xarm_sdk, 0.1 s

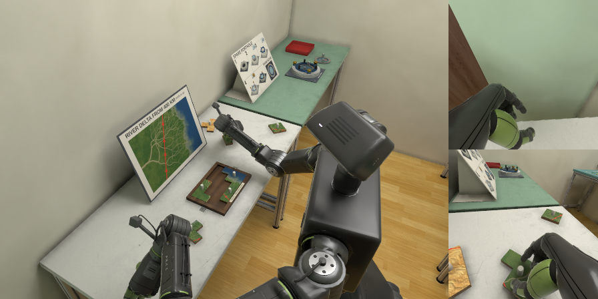R 526 -576 38, 40 -33 -86, -65 -76 -1, 21, tips 15 22 125, 15 72 126, 7 44 74, -10 40 66, -21 39 60. L 512 308 122, 50 6 -87, 13 -99 1, 16, tips 15 -25 125, 16 -68 126, 6 -43 75, -10 -40 66, -21 -39 59. Base. Camera 120 633 983, 26 -73 -64, -94 -34 0
right.set_servo_cartesian([526.4, -576.3, 38.4, -179.3, -30.8, -40.9])
right.set_gripper_position(184)
right.move_thumb(15.0, 21.8, 124.6)
right.move_index(15.0, 71.7, 125.6)
right.move_middle(6.7, 43.5, 74.2)
right.move_ring(-10.3, 40.4, 66.0)
right.move_little(-21.1, 39.2, 59.7)
left.set_servo_cartesian([511.7, 308.2, 121.7, 179.5, -29.9, 7.5])
left.set_gripper_position(138)
left.move_thumb(15.3, -25.3, 124.7)
left.move_index(15.5, -68.4, 125.7)
left.move_middle(6.3, -43.4, 74.7)
left.move_ring(-9.7, -40.0, 65.7)
left.move_little(-21.2, -39.0, 59.3)
base.move(0.0, 0.0, 0.0)

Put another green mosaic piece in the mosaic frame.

right.set_servo_cartesian([525.9, -576.7, 38.1, -179.3, -30.8, -40.9])
right.set_gripper_position(171)
right.move_thumb(15.0, 24.8, 124.6)
right.move_index(14.9, 68.5, 125.6)
right.move_middle(6.6, 43.6, 74.4)
right.move_ring(-10.4, 40.4, 65.5)
right.move_little(-20.7, 39.2, 60.0)
left.set_servo_cartesian([511.8, 308.3, 121.5, 179.4, -29.9, 7.5])
left.set_gripper_position(136)
left.move_thumb(15.3, -25.7, 124.7)
left.move_index(15.4, -68.5, 125.8)
left.move_middle(6.2, -43.3, 74.7)
left.move_ring(-9.8, -40.0, 65.5)
left.move_little(-21.0, -39.1, 59.3)
base.move(-0.1, 0.0, 0.0)
